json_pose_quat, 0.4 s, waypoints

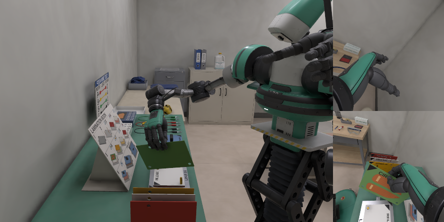R 444 -180 219, -25 32 -91, 73 68 4, 0, tips 19 64 112, 21 72 126, 4 71 127, -13 73 121, -28 80 110. L 506 375 585, 93 -21 -29, -25 -97 -8, 96, tips 15 12 123, 21 -106 124, 4 -106 125, -13 -107 122, -28 -104 102. Base. Camera 912 710 623, -45 -85 -26, -89 46 2
{"right": {"position": [0.444, -0.180, 0.219], "rotation": [0.181, -0.389, -0.898, -0.099], "gripper": 0.000, "thumb": [0.019, 0.064, 0.112], "index": [0.021, 0.072, 0.126], "middle": [0.004, 0.071, 0.127], "ring": [-0.013, 0.073, 0.121], "little": [-0.028, 0.080, 0.110]}, "left": {"position": [0.506, 0.375, 0.585], "rotation": [0.041, 0.793, -0.125, 0.595], "gripper": 0.096, "thumb": [0.015, 0.012, 0.123], "index": [0.021, -0.106, 0.124], "middle": [0.004, -0.106, 0.125], "ring": [-0.013, -0.107, 0.122], "little": [-0.028, -0.104, 0.102]}, "base": [0.000, 0.000, 0.000]}

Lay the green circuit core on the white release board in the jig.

{"right": {"position": [0.439, -0.204, 0.217], "rotation": [0.263, -0.487, -0.832, -0.029], "thumb": [0.022, 0.077, 0.101], "index": [0.020, 0.062, 0.124], "middle": [0.004, 0.064, 0.124]}, "left": {"position": [0.507, 0.376, 0.585]}}
